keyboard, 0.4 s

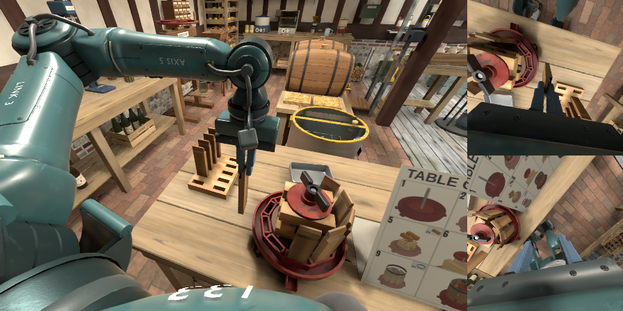R 347 161 31, 1 100 -1, 56 -1 -83, 52. L 26 276 285, 1 100 -1, -96 1 29, 7. Base. Head 29 40. Camera 530, 0 64 76, 100 0 0

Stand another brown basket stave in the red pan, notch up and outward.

L> d50 f15 s50 q29 x7
